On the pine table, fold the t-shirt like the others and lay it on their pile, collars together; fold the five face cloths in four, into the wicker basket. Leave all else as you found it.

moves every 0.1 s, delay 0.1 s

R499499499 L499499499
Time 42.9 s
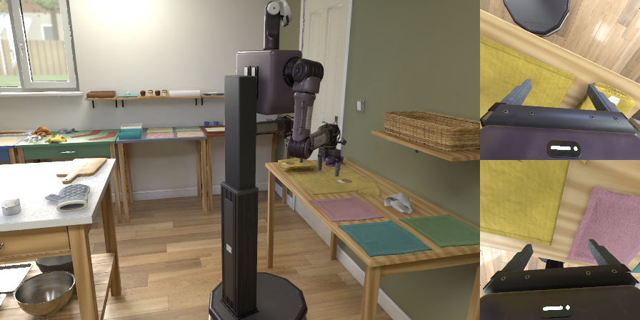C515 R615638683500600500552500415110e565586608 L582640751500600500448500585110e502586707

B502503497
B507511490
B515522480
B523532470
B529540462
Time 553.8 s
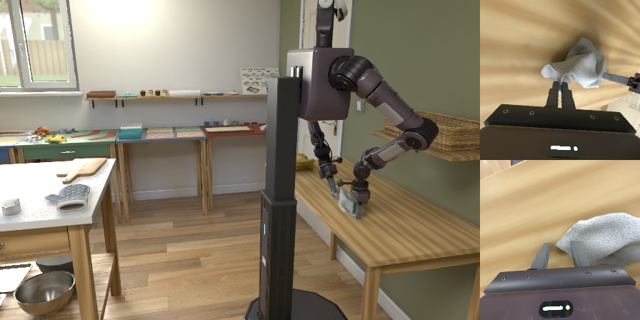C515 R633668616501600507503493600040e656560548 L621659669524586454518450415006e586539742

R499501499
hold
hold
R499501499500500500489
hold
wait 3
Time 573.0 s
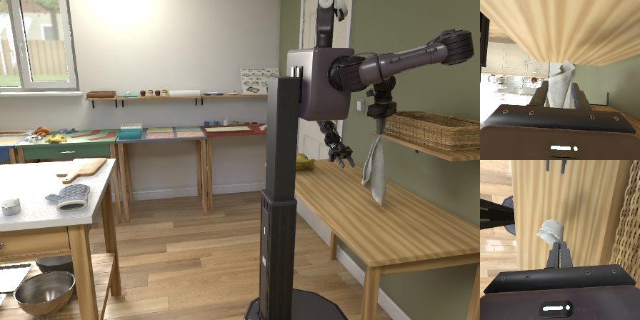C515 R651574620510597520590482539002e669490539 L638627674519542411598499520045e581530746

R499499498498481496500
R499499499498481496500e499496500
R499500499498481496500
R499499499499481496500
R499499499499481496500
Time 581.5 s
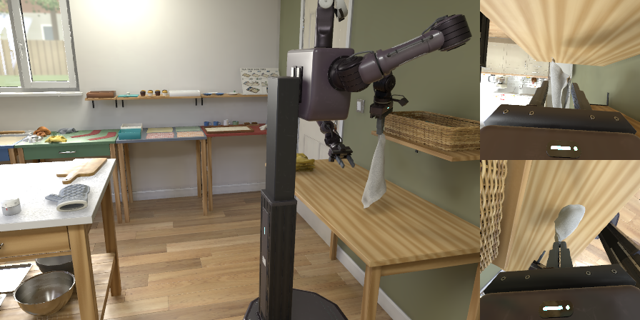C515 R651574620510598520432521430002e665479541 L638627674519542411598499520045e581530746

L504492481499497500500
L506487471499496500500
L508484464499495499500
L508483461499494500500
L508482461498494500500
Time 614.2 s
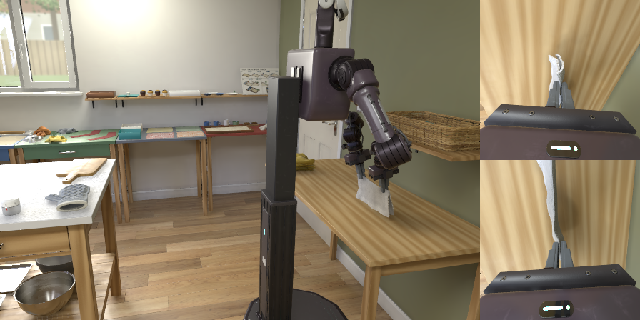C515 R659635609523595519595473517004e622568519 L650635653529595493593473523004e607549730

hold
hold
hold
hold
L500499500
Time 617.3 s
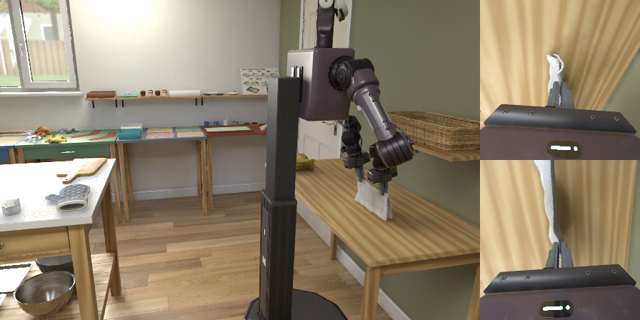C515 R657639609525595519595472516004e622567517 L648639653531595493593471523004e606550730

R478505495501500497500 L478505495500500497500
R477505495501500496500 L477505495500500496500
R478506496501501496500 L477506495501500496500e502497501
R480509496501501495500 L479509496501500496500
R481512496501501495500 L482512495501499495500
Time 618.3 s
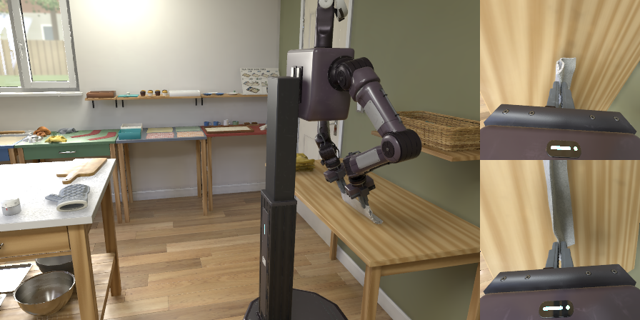C515 R637652605538590522590458514004e625562514 L628652648544590497588458524004e612552725

R489519498501501495500e498511512 L489519498500499496500e500517483
R490519499501501496500e496511511 L491519498500500496500e496517486
R491518499 L493518498501500497500e492517488
R494514499500501498500 L494514498501500498500e492513492
R496510499 L496509499500499498500e493509495
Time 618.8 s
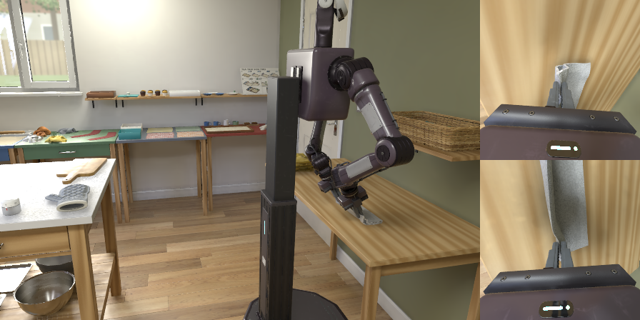C515 R632662604544587522587453512004e623568520 L623663647549587498585453524004e611562717

L498504500
R499501500 L499501500
hold
hold
R500499500500500500522 L500499500500500500522
hold
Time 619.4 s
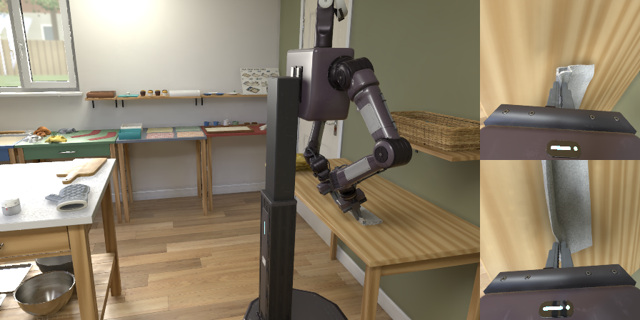C515 R632664604544587522587452512004e622569522 L622664647550587498584452525004e609564715

L499500500
R499500500
hold
hold
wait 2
R496494499 L496494500e497500503
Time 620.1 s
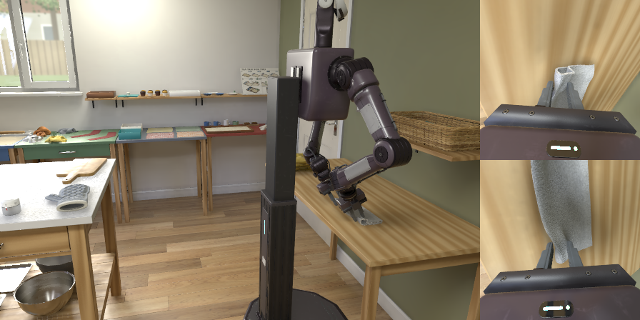C515 R632664604545587522587452512026e622569522 L622664647550587498584452525026e609564715

R493488497 L493488500e493500505
R492486496 L491487501e491501506
R492487496 L491487501e490501505
R493487497 L491487500e490502504
R493488497 L493488500e491502504
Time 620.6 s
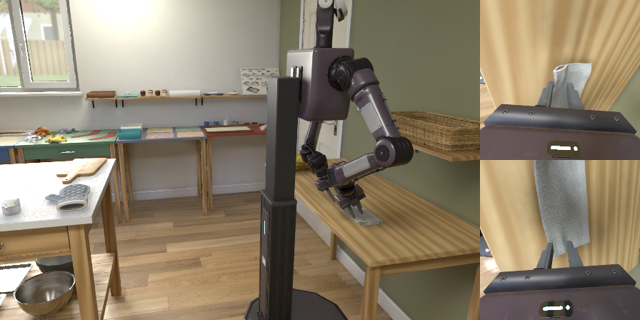C515 R629659602544587522587452512026e622568519 L619659647550587498584452525026e605564717

R495493498 L495492500e495501502
R498497499
L499500500
hold
R500499500500499499534
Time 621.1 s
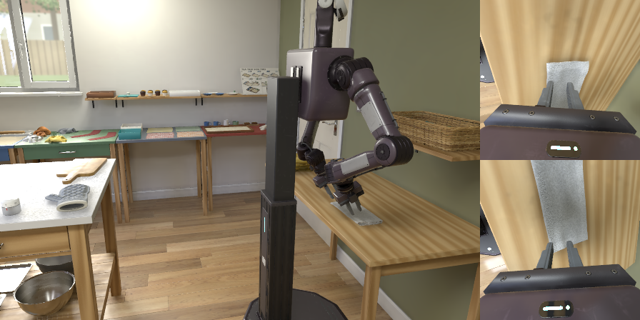C515 R627656601544587522587452512026e622567519 L617656647550587498584452525026e603565718

R501497502499497499500 L499498502
R501494503497495500500 L500495506499501501500e490494513
R503489506495491501500 L501493510498501502500e481489522
R504486509493487501500 L501492514497500502500e477485525
R506485510492485500500 L500490515496500502500e476481526
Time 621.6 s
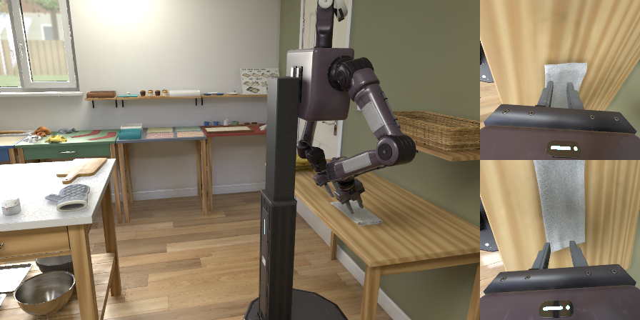C515 R628653603543588522586453521044e624566518 L618654650549587497585454525026e599562723

R506485510492484500500 L501490515496501503500e475479526
R505486510492483500500 L502491515496501503500e477478523
R505488509491483501500 L502492514496501502500e482478519
R505491509491484501500 L501493513496501502500
R504494510492484500500 L502495513496501503500
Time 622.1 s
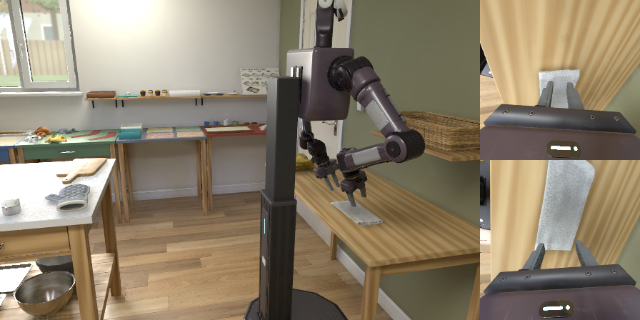C515 R632646608535592520574460553060e630563518 L619649658544589490587460527026e587551736

R503497510492483500500 L503496512497501503500
R503499510493483500500 L503497511497501502500
R503500509493484499500 L503498510497501502500
R503500510493483499500 L502499510497501503500
R503501510493483499500 L502499510497501503500
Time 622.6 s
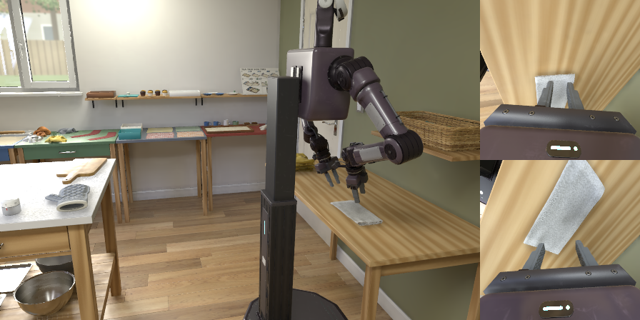C515 R635644614530594516553470579060e629565520 L621648665540590483590466528026e582542742

R502501510493483499500 L503498510497501502500
R503501510493483499500 L503499510496501502500
R502502510493483499500 L503499509496501503500
R502503510493483499500 L503499508497501503500
R502504510493483499500 L504498508497501502500
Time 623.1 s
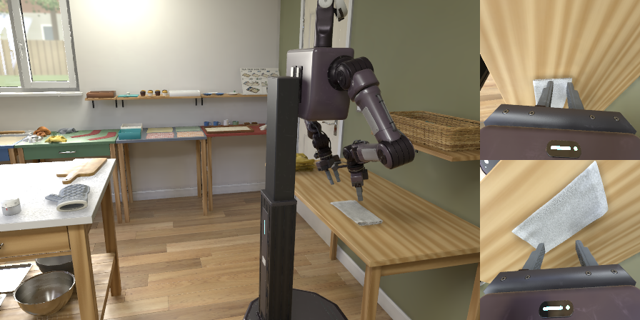C515 R637645620527595512523481595060e626571526 L623647671535591476592472528026e580535744

R502505510493483499500 L503499508497501502500
R502506510493483499500 L503499507497501502500
R502507509494484499500 L503499506497501503500
R502507508495486499500 L503499505498501503500
R501506506496489500500 L503499503498500502500
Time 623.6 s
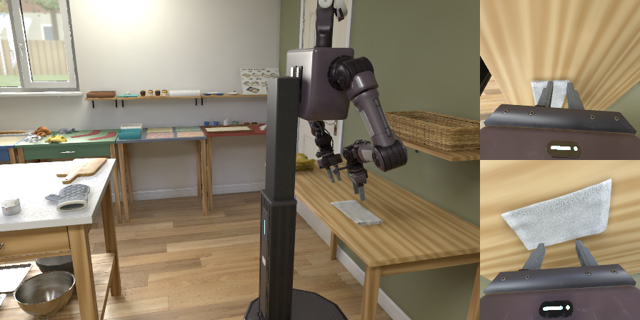C515 R638648626526596508491495599060e626575535 L625647675530591470594478528026e579531746

R500504504497492500500 L502499501
hold
hold
R499500499500500500500
hold
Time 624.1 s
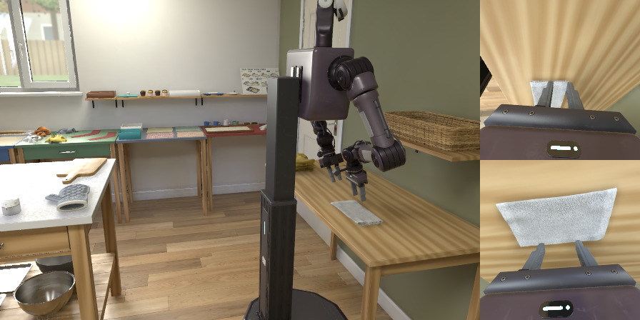C515 R639650628525597506479499598060e627577538 L626647676528591469594481528026e579531746

hold
hold
R499499498
L499499498
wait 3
R499506499
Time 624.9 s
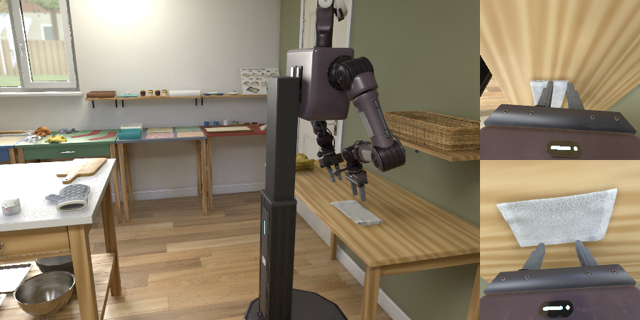C515 R639650628525597506479499598060e627577538 L626647676528591469594481528026e579531746

R498513499
R497519499
R496523498
R496524498
R497523499
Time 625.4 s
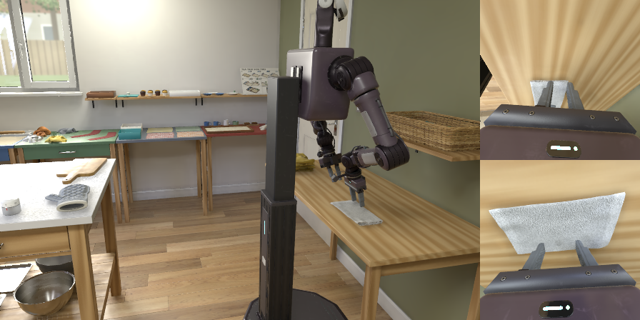C515 R638658628525597506479500598060e631576541 L626647676528591469594481528026e579531746

R497520499
R497515499
R498508499
hold
L500500499
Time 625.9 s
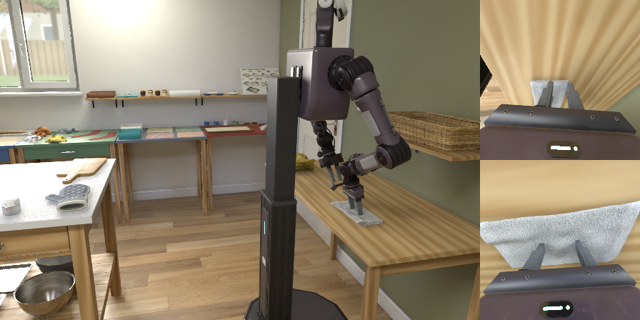C515 R637667628525597506479500598060e633576544 L626647676528591469594481528026e579531746

hold
R499503498500500500490
hold
hold
hold
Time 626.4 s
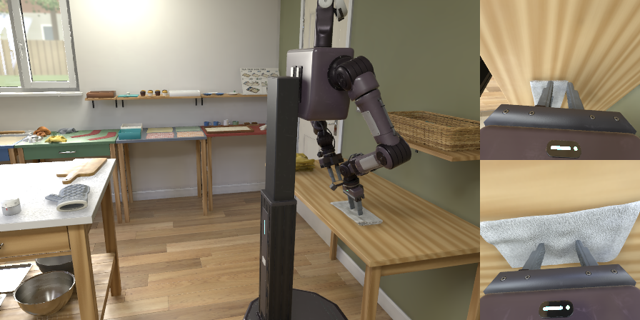C515 R637667628526596506479500598055e633576544 L626647676528591469594481528026e579531746

R499503498500500500497
hold
hold
hold
R499503498500500500490
hold
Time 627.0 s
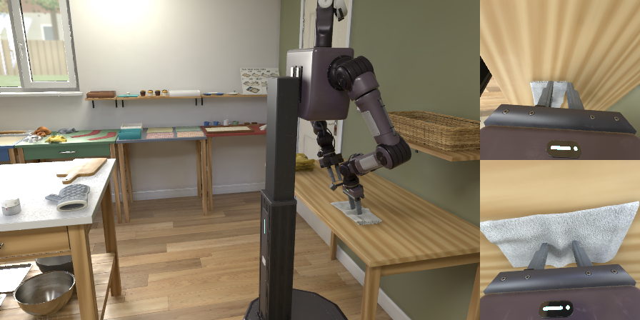C515 R637667628526596506479500598041e633576544 L626647676528591469594481528026e579531746

hold
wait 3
R499503498500500501490
hold
hold
hold
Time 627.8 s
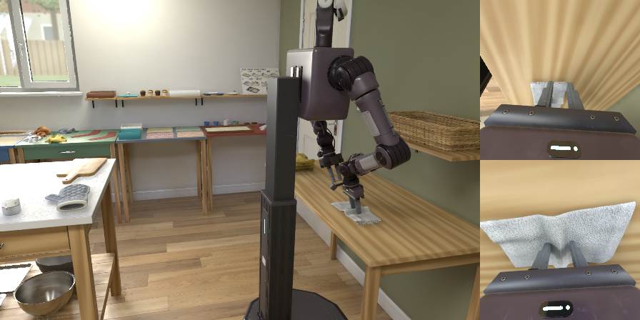C515 R637667628525597506479500598038e633576544 L626647676528591469594481528026e579531746

hold
hold
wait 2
R499503497500500500490
hold
R500503497500500500497
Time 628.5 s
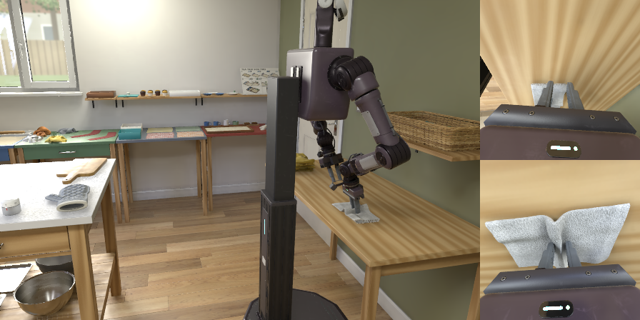C515 R637667628525597506479500598020e633576544 L626647676528591469594481528026e579531746

hold
hold
hold
R500503497500500500491
R500503497500500500491
R500504497499500500493
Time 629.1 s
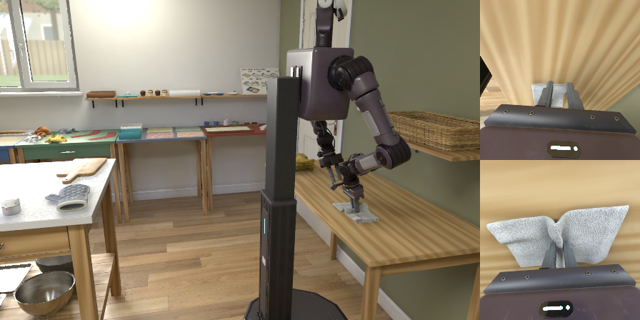C515 R637667628525597506479499598013e633576544 L626647676528591469594481528026e579531746

R500504497499500500493
R500504496500500500495
R500504496500500500495
R500505497499500500495
hold
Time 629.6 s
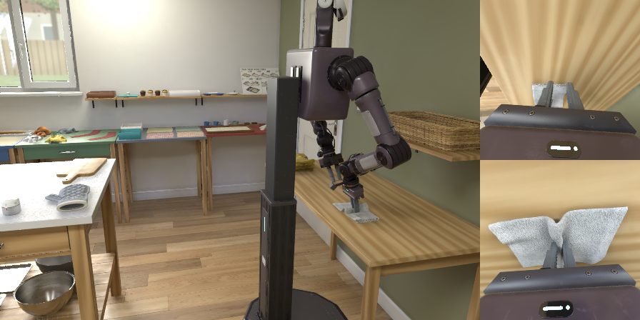C515 R637667628526596507479499598011e633576544 L626647676528591469594481528026e579531746

hold
hold
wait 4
Re513496506
Re524491513
Re525489516
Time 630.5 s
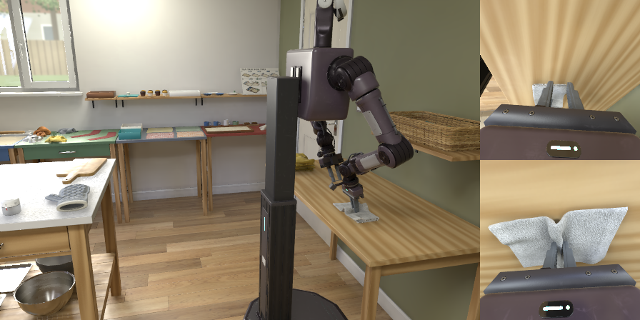C515 R637667628526596506479499598010e636575545 L626647676528591469594481528026e579531746

Re524488519
Re524487521
Re524486524
Re523484526
Re522482529
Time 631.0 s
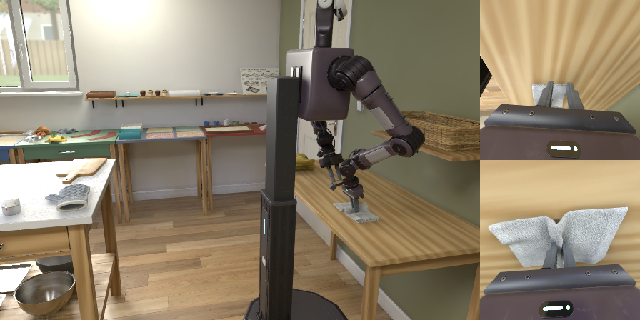C515 R637667628526596506479499598010e649568555 L626647676528591469594481528026e579531746

R499505497499500501500e520481532
R500505496e516482530
Re509489518
hold
hold
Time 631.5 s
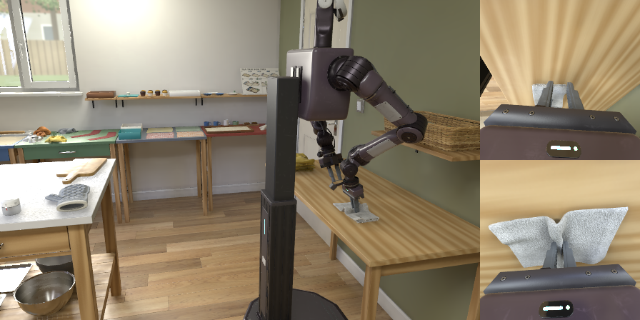C515 R637667628526596506479499598010e659559569 L626647676528591469594481528026e579531746

hold
R500498496
R500490495500500501500
R500478497502500501500
R500467497
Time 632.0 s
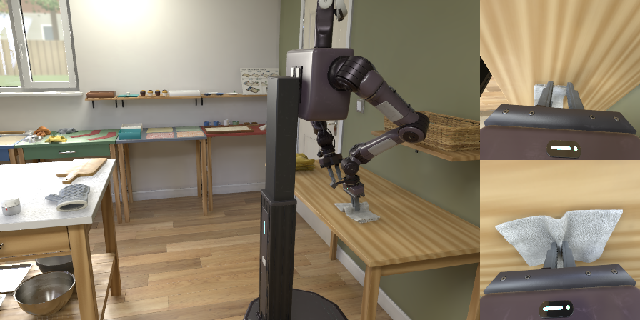C515 R637664627525597507479499598009e660558568 L626647676528591469594481528026e579531746

R500460499503500501500
R500459500505500501500
R504459502507500501500e512480482
R508459505509500502500
R511459507510500502500
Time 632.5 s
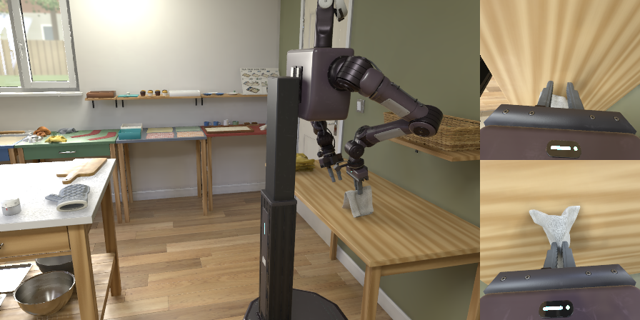C515 R638642628523596516479489597009e665551559 L626647676528591469594481528026e579531746

R512460507510500502500
R511460506508500502500
R509459505506500502500
R507459505e508480499
R506460505501500500500e509479508
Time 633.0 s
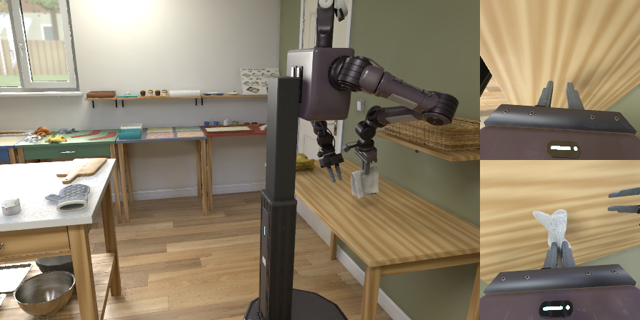C515 R645619632519594529480474595009e669539547 L626647676528591469594481528026e579531746

R506460506e509479511
R505459507501501500500e510471513
R505458506e511458514
R505459506e510451512
R504459506e506448510
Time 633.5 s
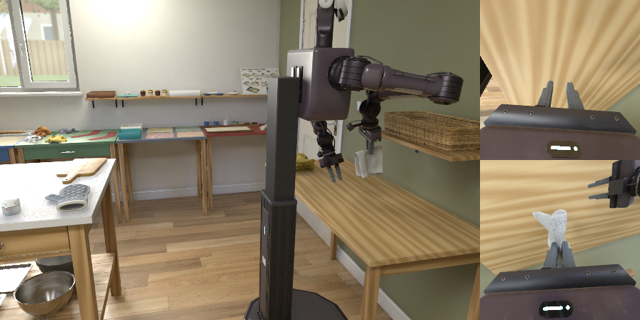C515 R648597636520593530480473594009e675523554 L626647676528591469594481528026e579531746

R504459506e500447505 Le502500500
R505459506501500500500e496447501
R504459505502500499500e491452498
R504457506e491460494
R504459505502501499500e491471494
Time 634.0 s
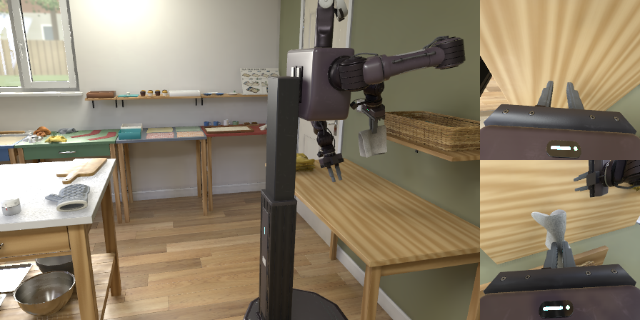C515 R651574639521593532480472594009e674494557 L626647676528591469594481528026e579531746

R505458506502501498500e489469493
R506458506e486468493
R505458506502501499500e485472492
R504459506502501499500e483471491
R504459506502500498500e483474492
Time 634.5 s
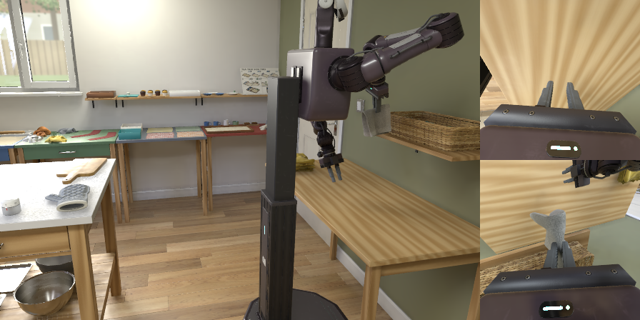C515 R654551643523591534480470593009e667476553 L626647676528591469594481528026e579531746

R504459506502500498500e487482494
R504460505502501499500e487483495
R504464504502501499500e483479495
R503473503e486484496
R501481502501500499500
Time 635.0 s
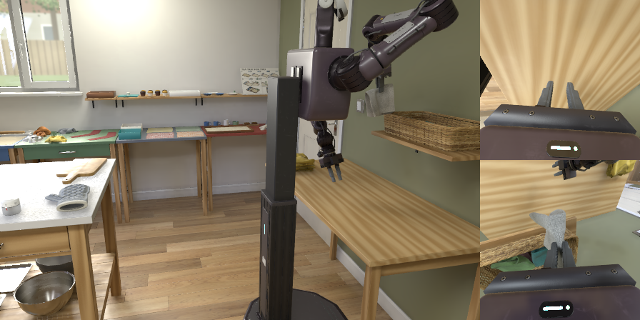C515 R657530647526590536480468593009e658463550 L626647676528591469594481528026e579531746

R500490500
hold
hold
hold
hold
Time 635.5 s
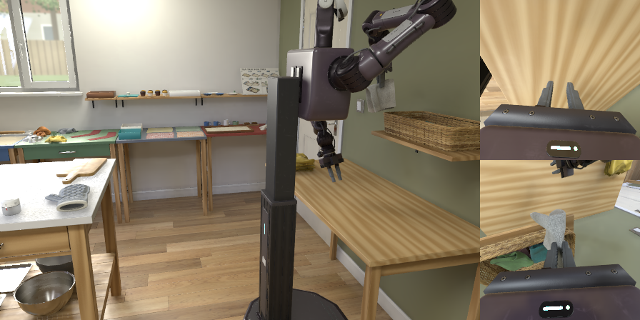C515 R657527647527589536480468593009e655461549 L626647676528591469594481528026e579531746

hold
hold
R498500498
hold
hold
hold
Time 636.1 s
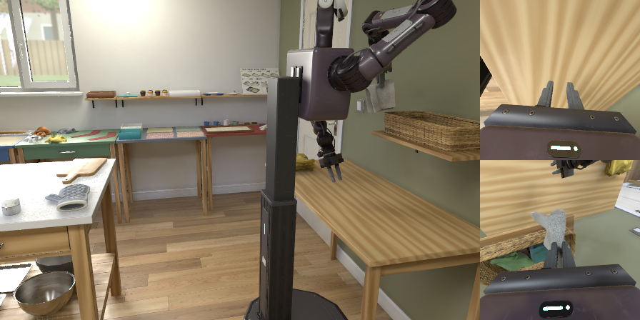C515 R657527647527589536480468593009e655461549 L626647676528591469594481528026e579531746

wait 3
R505496502502501500500
R513492506503501499500
R522488511503501499500
R530486515504501498500
R535487517505501497500
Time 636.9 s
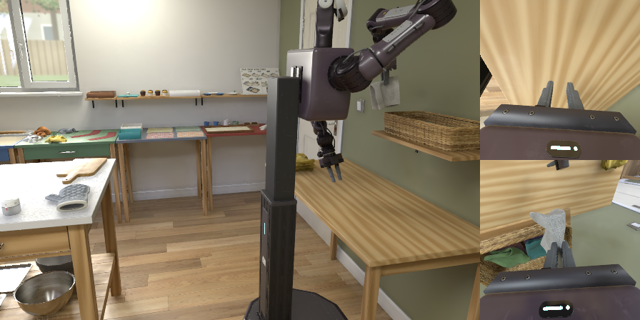C515 R665523651528588539481465592009e656462550 L626647676528591469594481528026e579531746

R538489518506501498500e504503507
R539493517
R539497515503500501500
R539500514502499502500
R539501513502499503500
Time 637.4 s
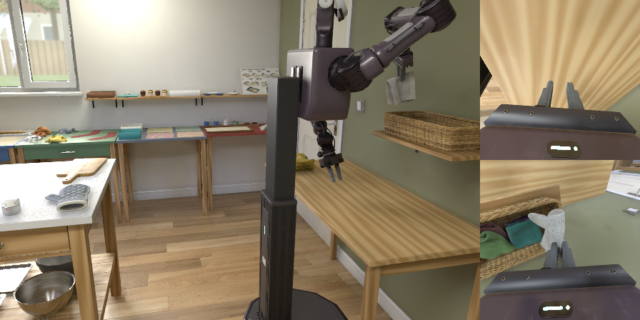C515 R686520661529585544481460590009e659464555 L626647676528591469594481528026e579531746

R538503512501499503500
R535504511501499502500
R526503508501499502500
R516502503
R507501500
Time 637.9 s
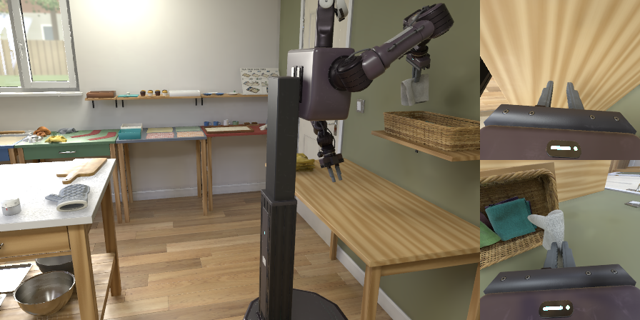C515 R705522668523586545481458589009e663468564 L626647676528591469594481528026e579531746

hold
hold
hold
hold
R499499499
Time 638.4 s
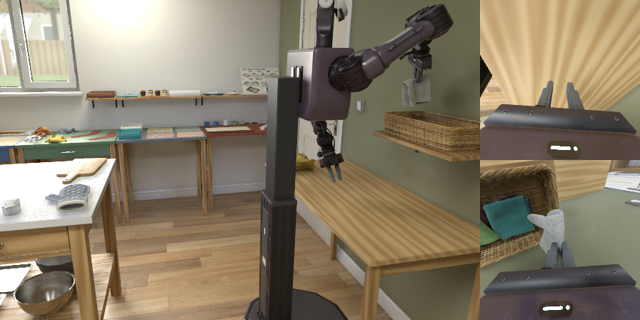C515 R706522668523586546481458589009e663469565 L626647676528591469594481528026e579531746

hold
hold
hold
R499507500500500501500
R500516502500499502500
R501524503500499503500e505509507
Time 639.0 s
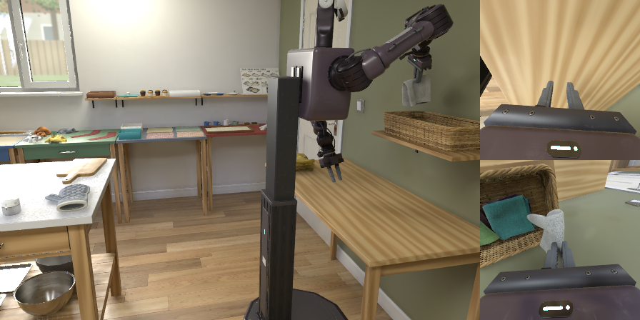C515 R706523668523586545481458589009e663469566 L626647676528591469594481528026e579531746

R501529502500499503500
R500530501501499502500
R499529499501499502500
R499524497501499502500
R499519497
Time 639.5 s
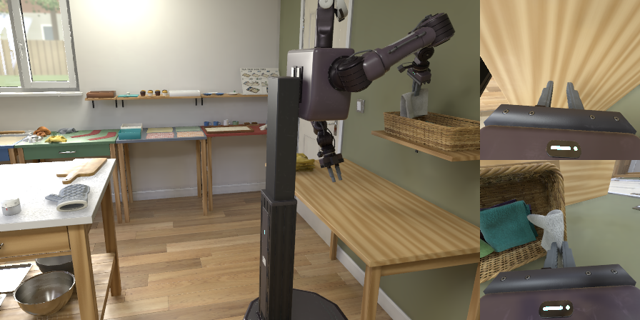C515 R707539670518587546481458589009e667476567 L626647676528591469594481528026e579531746

R498511497501500501500
hold
hold
R499498499
hold
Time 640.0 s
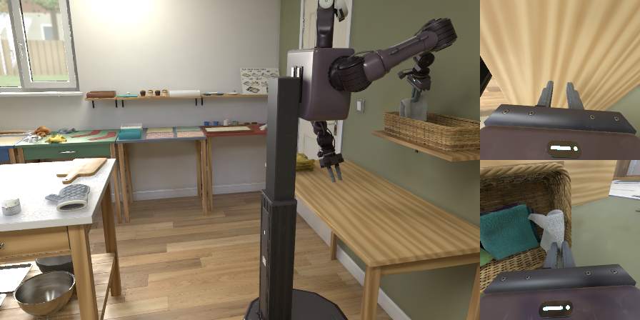C515 R707545669516587546482456588009e669479566 L626647676528591469594481528026e579531746

hold
hold
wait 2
R499502497
R500505495501500500500
R500507491502500500500
